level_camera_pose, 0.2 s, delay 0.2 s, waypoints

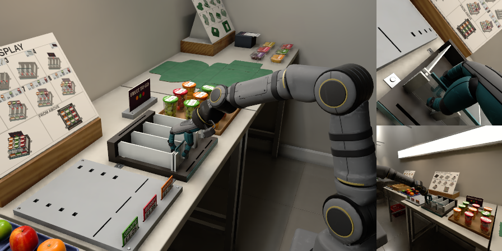R -15 544 915, -7 100 3, -93 -7 36, 11, tips 13 27 104, 18 50 105, 3 50 105. Base. Camera 1401, 1 45 89, 100 -2 0
R496636479493600503407493536011t500500500i500500500m500500500 B500500500

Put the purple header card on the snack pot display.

R497625479493600504407493536017t500497500i500504500m500504500 B499500500
